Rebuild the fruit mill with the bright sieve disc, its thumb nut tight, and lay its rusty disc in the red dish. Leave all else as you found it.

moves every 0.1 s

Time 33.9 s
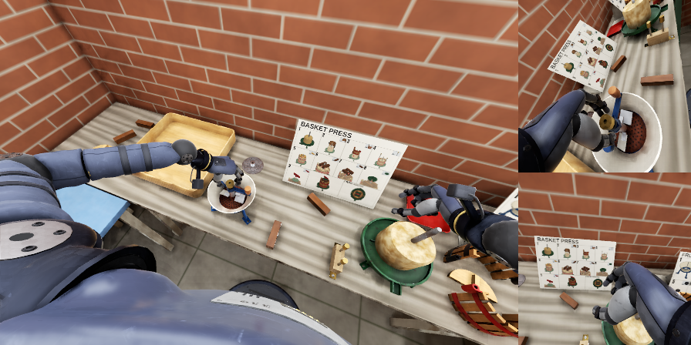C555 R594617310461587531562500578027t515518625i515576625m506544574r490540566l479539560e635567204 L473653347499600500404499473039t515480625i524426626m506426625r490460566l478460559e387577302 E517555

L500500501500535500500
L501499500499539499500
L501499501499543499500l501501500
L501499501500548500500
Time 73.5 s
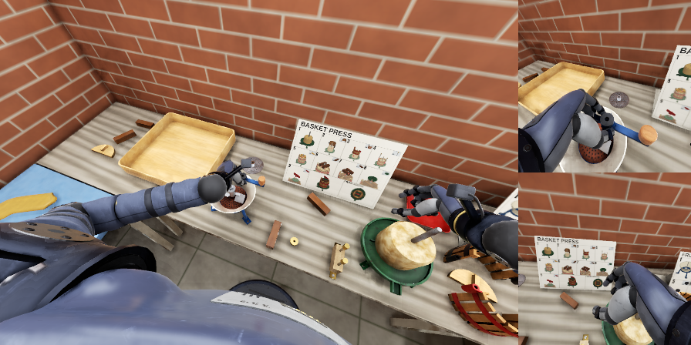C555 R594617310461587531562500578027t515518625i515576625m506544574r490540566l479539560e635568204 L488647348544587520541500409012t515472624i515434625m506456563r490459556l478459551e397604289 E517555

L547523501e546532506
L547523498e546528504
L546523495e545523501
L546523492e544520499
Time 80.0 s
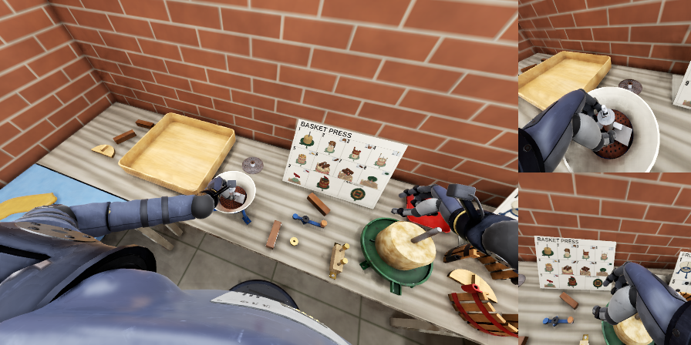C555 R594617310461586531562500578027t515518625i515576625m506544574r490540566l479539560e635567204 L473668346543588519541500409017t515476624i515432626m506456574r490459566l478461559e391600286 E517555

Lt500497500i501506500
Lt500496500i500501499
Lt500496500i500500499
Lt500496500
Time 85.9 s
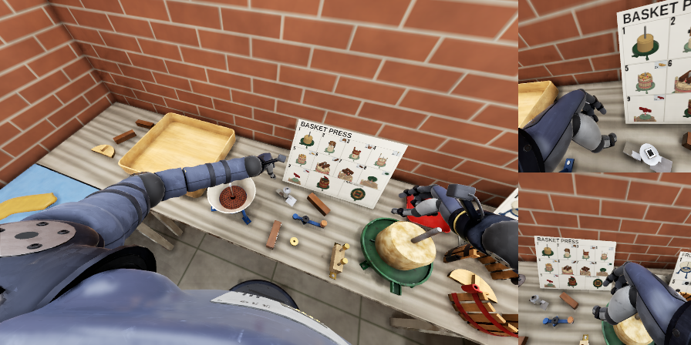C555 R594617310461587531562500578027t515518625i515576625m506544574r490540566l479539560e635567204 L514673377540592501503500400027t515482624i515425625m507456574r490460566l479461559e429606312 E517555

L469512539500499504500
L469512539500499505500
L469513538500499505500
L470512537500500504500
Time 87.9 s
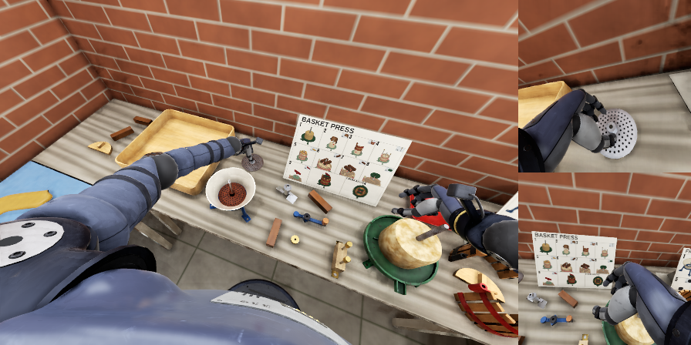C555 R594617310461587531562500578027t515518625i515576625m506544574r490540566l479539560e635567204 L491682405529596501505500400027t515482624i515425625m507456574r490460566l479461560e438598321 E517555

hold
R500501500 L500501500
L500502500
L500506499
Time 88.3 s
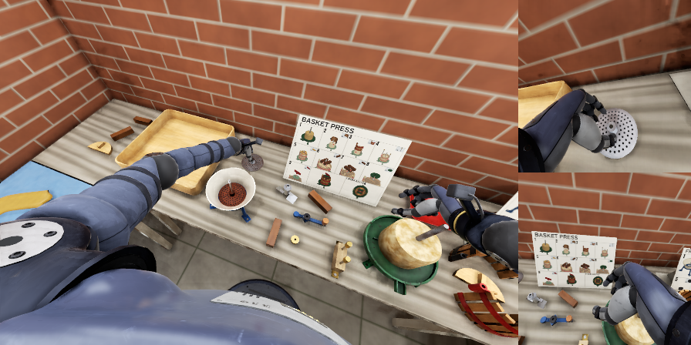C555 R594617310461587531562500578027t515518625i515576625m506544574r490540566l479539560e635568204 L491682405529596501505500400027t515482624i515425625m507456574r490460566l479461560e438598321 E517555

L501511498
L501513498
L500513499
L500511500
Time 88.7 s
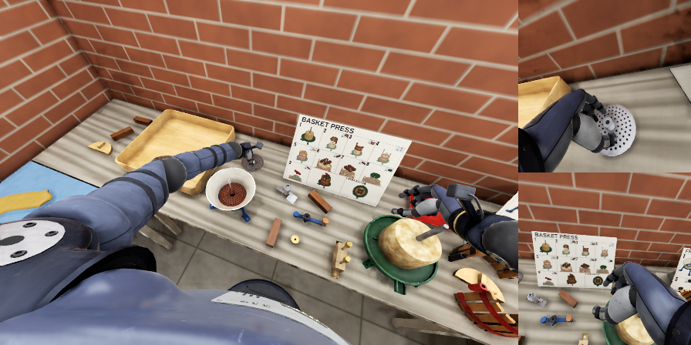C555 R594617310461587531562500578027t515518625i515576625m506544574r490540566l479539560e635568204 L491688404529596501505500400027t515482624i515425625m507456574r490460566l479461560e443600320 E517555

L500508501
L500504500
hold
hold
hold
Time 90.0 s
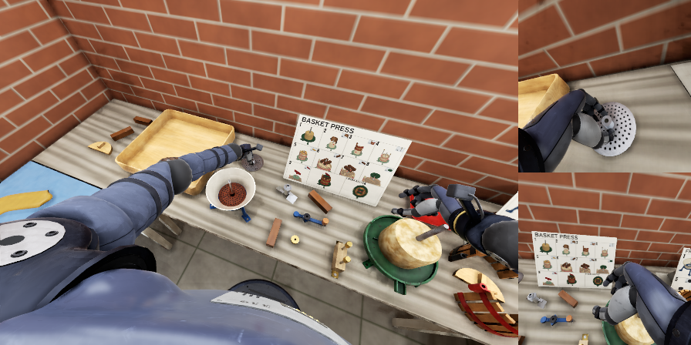C555 R594617310461586531562500578027t515518625i515576625m506544574r490540566l479539560e635568204 L491690404529596501505500400014t516473624i515433625m507456574r490460566l479461560e447601319 E517555

Lt500496500i500504500
Lt499496500i500504500
Lt500496500i500499500
Lt500498499i500503499
Lt501494498i501507498m500500499r500500499l500500499
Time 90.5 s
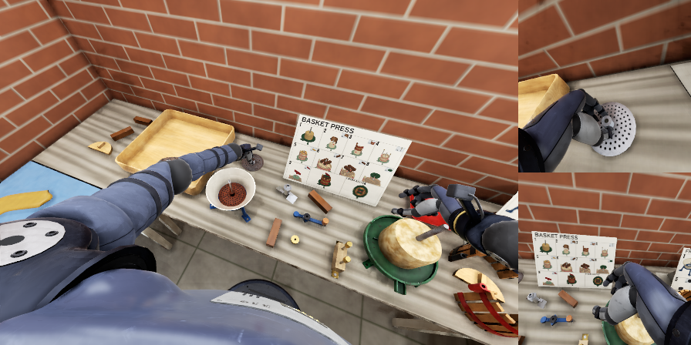C555 R594617310461586531562500578027t515518625i515576625m506544574r490540566l479539560e635568204 L491690404529596501505500400009t515469625i515435625m507456574r490460566l479461560e447601320 E517555

L500499500t501490497i502512497m500500497r500500497l501500497
L500497500t501489497
R498500500 L500492500m500500497r500500497l501499497
R489501503500498500500 L500484500t501489497m500500497r500500497
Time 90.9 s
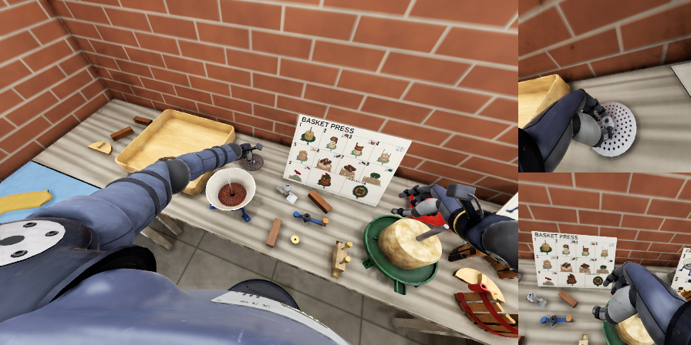C555 R594617310461586531562500578027t515518625i515576625m506544574r490540566l479539560e635568204 L491689404529596501504500400008t515469624i516437625m507456571r490460563l479461556e444600320 E517555

R478503507500496499500 L500476500m500500497l500500498
R464504512500493499500 L499465500m500500497r500500497l500500498
R454505515500491499500 L496457498500499499500e463483505
R449506516500490499500 L487456493500498499500m500500497r500499497l500499498
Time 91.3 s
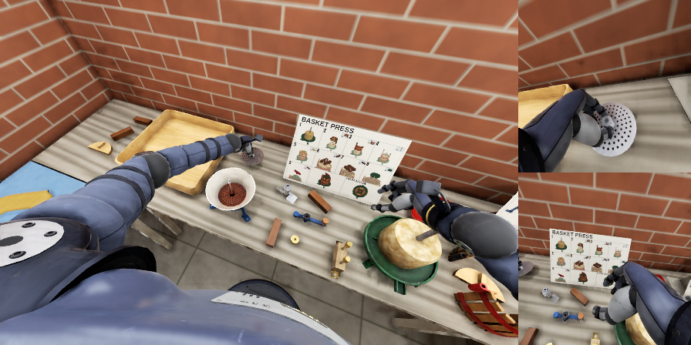C555 R580619315459587527554500584027t515518625i515576625m506544574r490540566l479539560e630587213 L491674404529596502506500400008t515469624i516437625m507456567r490460559l479460554e431596321 E517555

R448506516500490499500 L477460486499497500500
R448506516500490499500 L468466481499496500500m500500497l500499498
R449506516500490498500 L463472478499495500500
R449506517499491498500e473525542 L461476476499494500500t502489497m500499498r500499499l500499499
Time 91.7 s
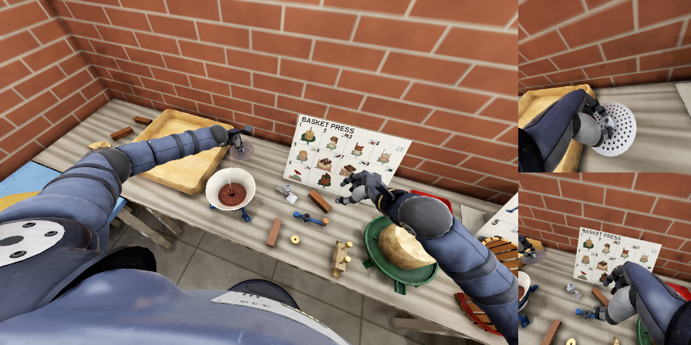C555 R560621321457588521542499591027t515518625i515576625m506544574r490540566l479539560e618604230 L480660398529596504511500401008t515469624i516437625m507456564r490459557l478459552e411589317 E517555

R449506517499491499500e472520541 L461476477500494499500
R449507517500490499500e470517537 L461476477499494499500
R449507516500490499500e469515535 L461475477499494500500r499498499
R449506516500490499500e468512534 L462475476499494500500
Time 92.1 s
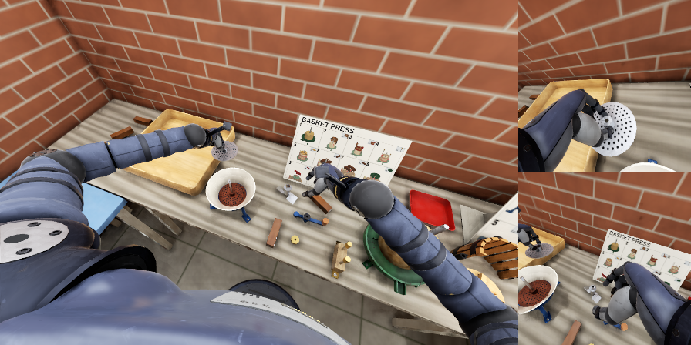C555 R534625329456589513527499596027t515518625i515576625m506544574r490540566l479539560e605612247 L461648386529596507521500402008t515468624i516437625m507455563r490458556l478458551e394581307 E517555

R449506516500490500500e468508533 L462476477499495500500
R449506516500490499500 L463477478499495500500
R450506516500490499500 L466479480499495500500
R449506516500491499500 L473483484499496500500
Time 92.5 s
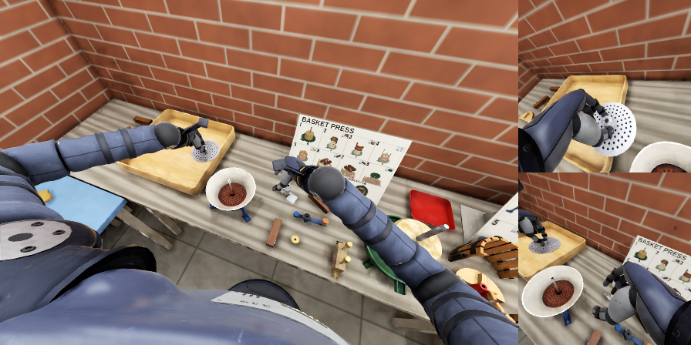C555 R512628335456590505511500599027t515518625i515576625m506544574r490540566l479539560e590614262 L446638377528596509529500404008t515468624i516437625m507455563r490457556l478458551e381570297 E517555

R449507517500491499500 L482489489499497500500
R450507517500490499500e465494527 L491494495
R450508517500490500500e466492525
R453515516500491500500e466494519
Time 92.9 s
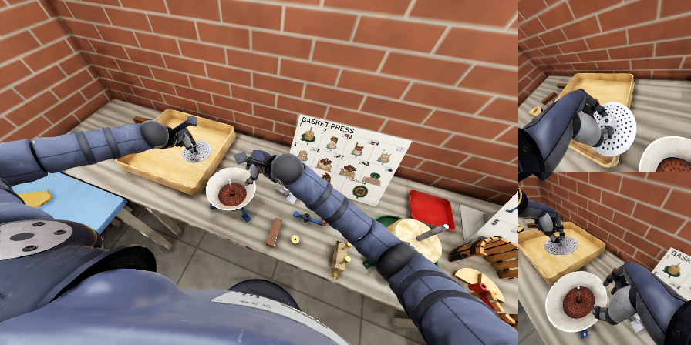C555 R489631343458591498496500600027t515518625i515576625m506544574r490540566l479539560e574612274 L441635374528596509532500405008t515468624i516437625m507455563r490457556l478458551e378565294 E517555

R458525513500492500500e472492517 Lt503490497
R469537509500495500500e487489515
R482546506501497500500e497488513
R494552503e502490509 L501499499
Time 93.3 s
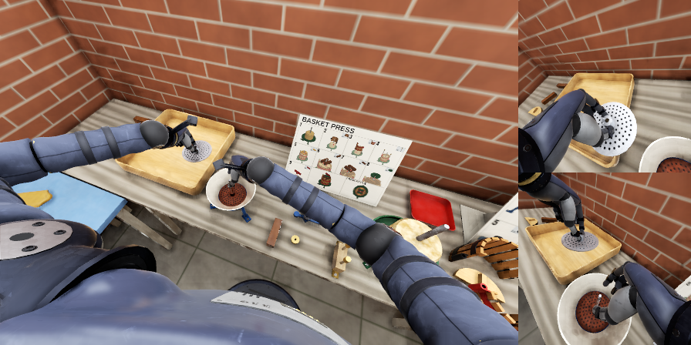C555 R475644346459591494487500599027t515518625i515576625m506544574r490540566l479539560e566608281 L441635374528596509532500405008t517468624i516437625m507455563r490457556l478458551e378565294 E517555

R501552501e502492507
R503544500e499496504
R502534499e495502499
R501523499
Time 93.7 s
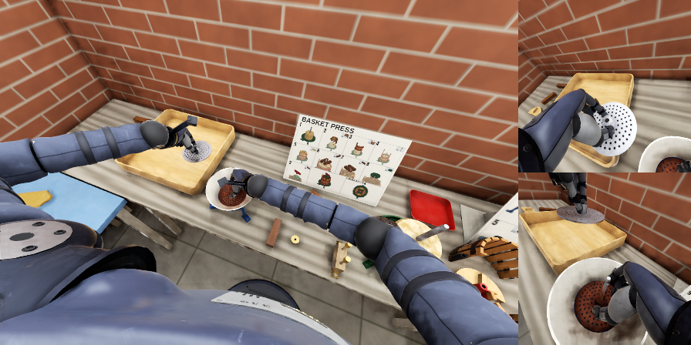C555 R474665347459591495487500599027t515518625i515576625m506544574r490540566l479539560e564606282 L441635374528596509532499405008t517468624i516437625m507455563r490457556l478458551e378565294 E517555

R501514499
R501506499
hold
hold
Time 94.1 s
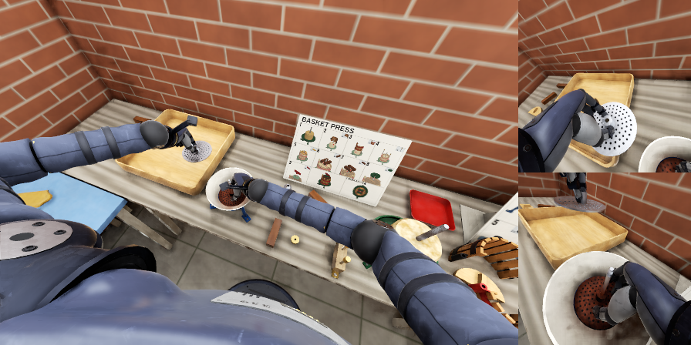C555 R474669347458591495487500599027t515518625i515576625m506544574r490540566l479539560e563607281 L441635374528596509532499405008t517468624i516437625m507455563r490457556l478458551e378565294 E517555

R500500500
hold
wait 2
R500501500t500507500i500495500
R500501501
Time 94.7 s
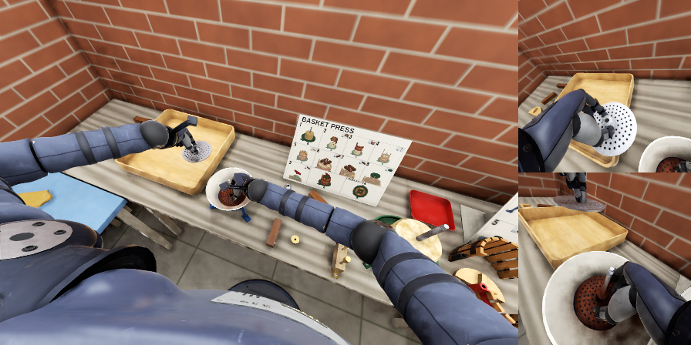C555 R474670347458591495487500599022t515521625i515574625m506543574r490540566l479539560e563607281 L441635374528596509532499405008t517468624i516437625m507455563r490457556l478458551e378565294 E517555

Rt500506500i500495500
Rt500505500i500495500
Rt500505500i500495500
Rt500505500i500495500
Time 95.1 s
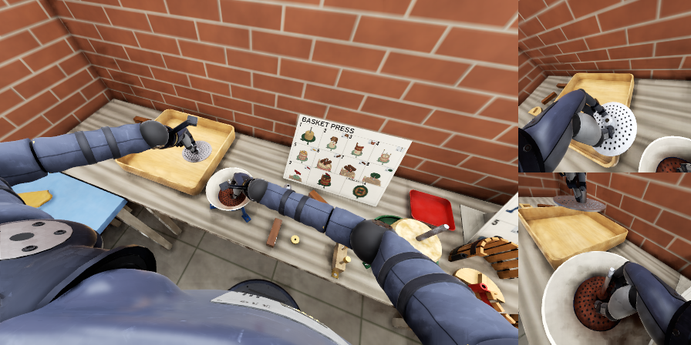C555 R474670347458591495487500599013t515528625i515568625m506543574r490540566l479539560e563607281 L441635374528596509532499405008t517468624i516437625m507455563r490457556l478458551e378565294 E517555

Rt500505500i500495500
Rt500505500i500495500
Rt499500500i500495500
hold
Rt500506498i501496498r500500499l500500499
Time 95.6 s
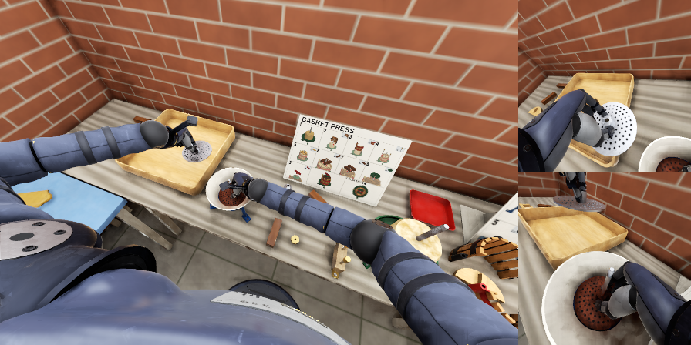C555 R474670347458591495487500599009t515530625i515563626m506543574r490540566l479539560e563607281 L441635374528596509532499405008t517468624i516437625m507455563r490457556l478458551e378565294 E517555

Rt501512497i501493498m500500497r500500497l500500498 Lt500490497i501511497
Rt501515496i501490497l501500497
Rt501513496m500500497r500500497
R500497500i502489497m500500497r500500497l501501497
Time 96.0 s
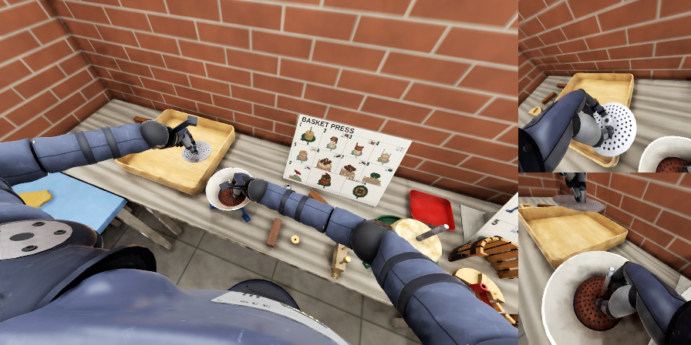C555 R474670347458591495487500599006t515532624i515563625m506544571r490540563l479539557e563607282 L441635374528596509532500405008t516468624i515437625m507455563r490457556l478458551e378565294 E517555

R500492500m500500497r500500497
R500484500m500500497r500500497l500500498
R500476500m500500497r500500497l500500498
R500470500
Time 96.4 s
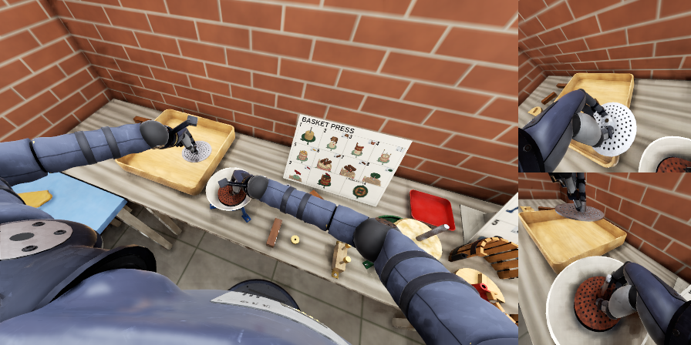C555 R474664347458591495487500599006t515532624i516563625m506544567r491540559l479540554e565606282 L441635374528596509532499405008t516468624i515437625m507455563r490457556l478458551e378565294 E517555

R501467500t502512497m500500497r499501498l500501498e509488509
R501467500e509487510
R500467500m500500497l500501498e507488509
R500466500m500501498r500501499e506488509
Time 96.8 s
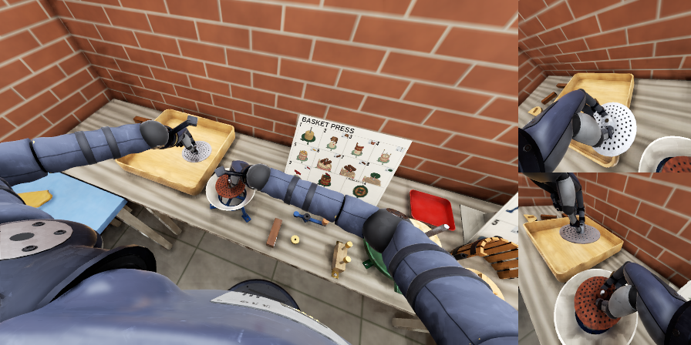C555 R474649347458591495487500599006t515532624i516563626m507544564r490541557l478541552e569601286 L441635374528596509532499405008t516468624i515437625m507455563r490457556l478458551e378565294 E517555

R501465500e506487509
R506462499500501500500e510486508
R513461497500504500500r500501499e515487505
R529475492499508500500e525496496
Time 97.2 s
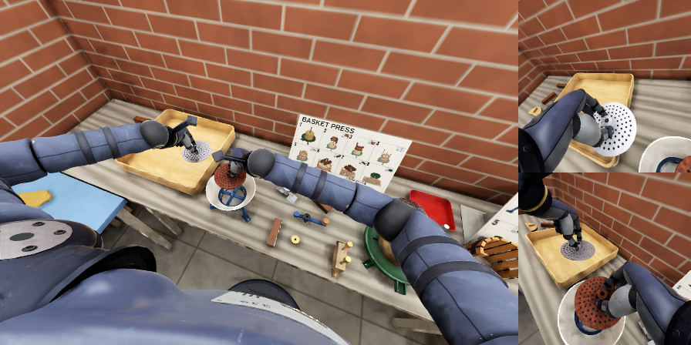C555 R477633347458591496490499599006t515532624i516563626m507545563r490541557l478541551e573595289 L441635374528596509532499405008t516468624i515437625m507455563r490457556l478458551e378565293 E517555

R545492488499512500500e535505485
R552501486500514500500e538508479
R552502486500515500500e536508476
R551503487500515500500e534507475
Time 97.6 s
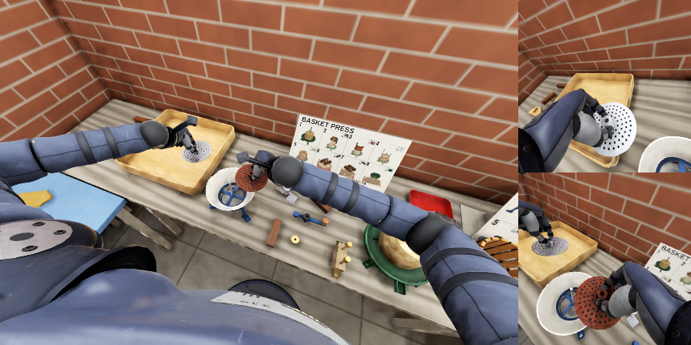C555 R498631342458591505510500599006t515532624i516563626m507545563r490542556l478541551e589598281 L440635374528596509532500405008t516468624i515437625m507455563r490457556l478458551e377565294 E517555

R551503487500515500500e533505474 L501499499
R551504487499515500500e532503472 L508498493500499500500
R551503487499515500500e531501472 L517495485501498500500
R552503486500515500500t503512496r500501500e530499471 L527493476501497500500
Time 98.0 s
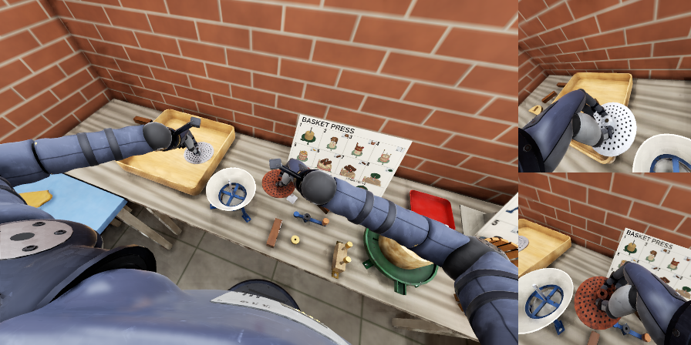C555 R518633337460591512530500595006t515532624i516563626m507545563r490542556l478541551e603599269 L443635372528596509533500406008t516468624i515437625m507455563r490457556l478458551e378566294 E517555

R552502486500514500500e528498470 L535491469500497500500
R551502487500514500500e526495469 L539490467500497500500
R550503487500515500500e525493470 L539490466500497500500
R551502487500515499500 L539491466499496500500e519520518
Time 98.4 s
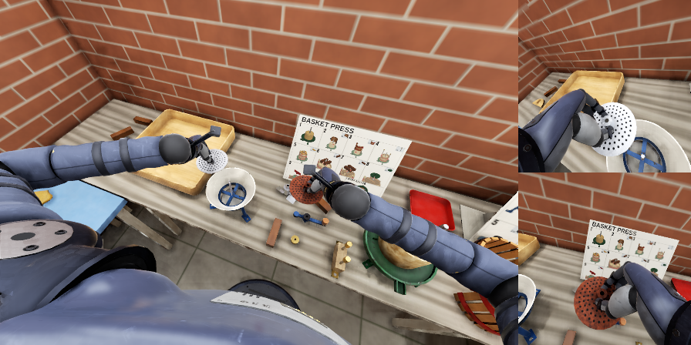C555 R543634332464590523553500585006t516533624i516563626m507545563r490543556l478541551e615597256 L460630357527595512538500407008t516468624i515437625m507455563r490457556l478458551e382572298 E517555

R551502487499515499500 L538495468499496500500e524523520
R550502488500515500500 L528510477
R550503487500514500500 L515526486500499500500
R550502487500514500500 L505528494
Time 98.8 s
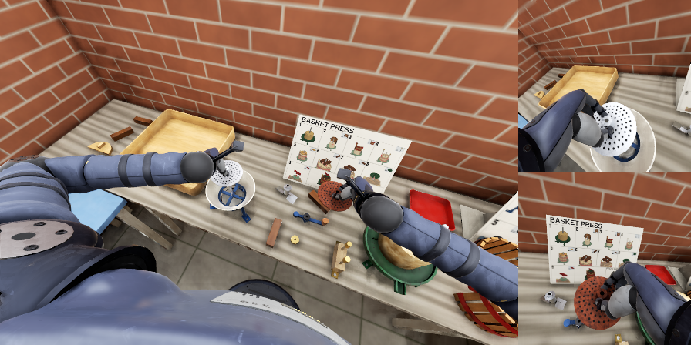C555 R565635326470591530570500571006t516533624i516563626m507545563r490543556l478541551e624593242 L472635347527596512542500409008t516468624i515437625m507455563r490457556l478458551e390582303 E517555

R549501487500515500500 L501521498
R548502488500514500500e514482476 L499510500
R545502489500513499500e512482480
R536501491500511499500t501511497i501489496 L500499500
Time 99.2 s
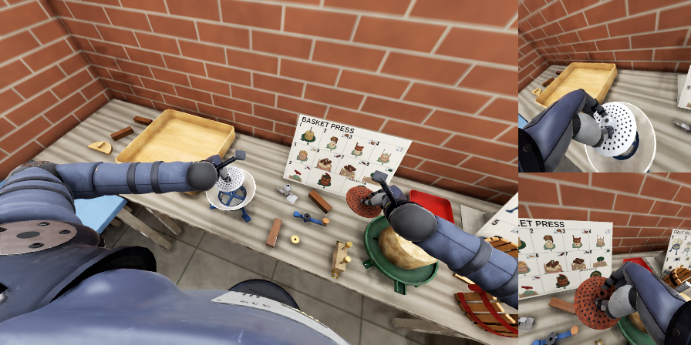C555 R587636322477591536584500555006t516533624i516563626m507545563r490543556l478541551e631585230 L473640347527595512542500409008t516468624i515437625m507455563r490457556l478458551e391584303 E517555

R524501494499507500500
R511500497499503500500
R503499499500501500500
L500500500
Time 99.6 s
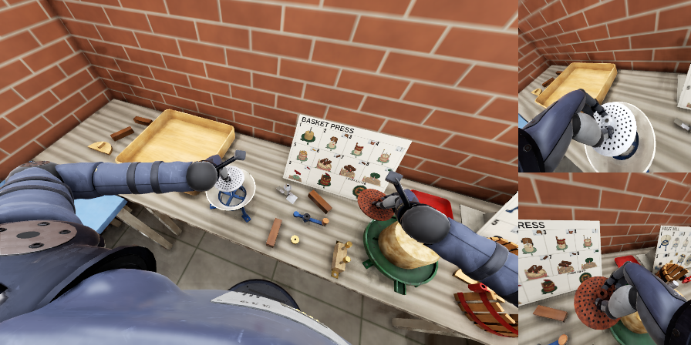C555 R594636320479591537587500549006t516532624i515563625m507545563r490543556l478541551e632583227 L473640347527595512542500409008t516468624i515437625m507455563r490457556l478458551e391584303 E517555

hold
hold
hold
L500502499501500501500
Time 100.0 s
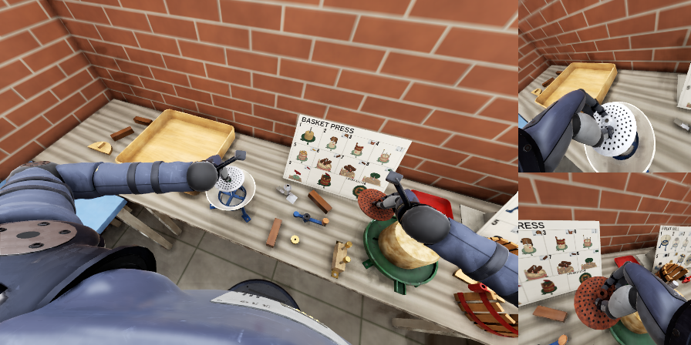C555 R594636320479591537587500549006t516532624i515563625m507545563r490543556l478541551e632583227 L473640347527595512542500409008t516468624i515437625m507455563r490457556l478458551e391584303 E517555

L501505499502500502500
L501507499502500501500
L500506499
L500506499
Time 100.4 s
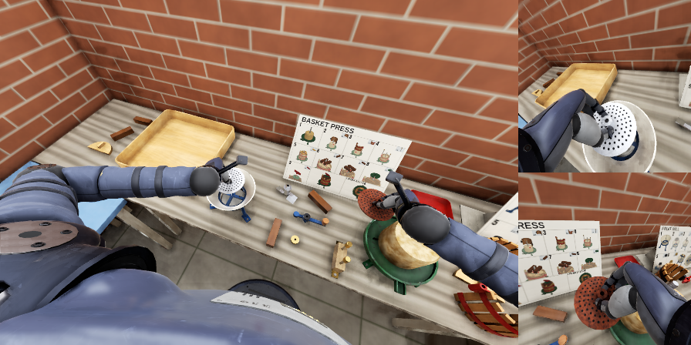C555 R594636320479591537587500549006t516532624i515563625m507545563r490543556l478541551e632583227 L473643346526596514542503409008t516468624i515437625m507455563r490457556l478458551e392586302 E517555

L500505500
L499503500
hold
hold
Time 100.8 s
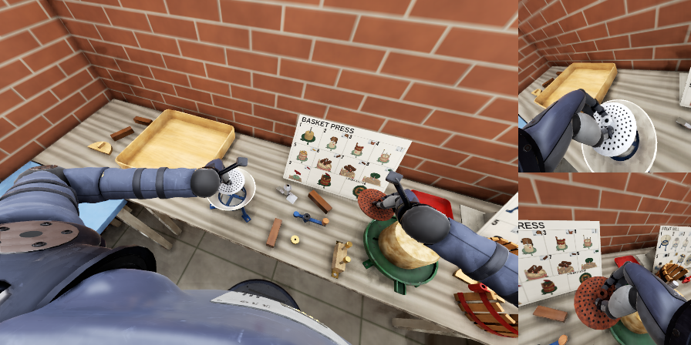C555 R594636320479591537587500549006t516532624i515563625m507545563r490543556l478541551e632583227 L473645347526596514542503409008t516468624i515437625m507455563r490457556l478458551e392587302 E517555

hold
L500509499
L500520499e504506500
L500528500e506508500
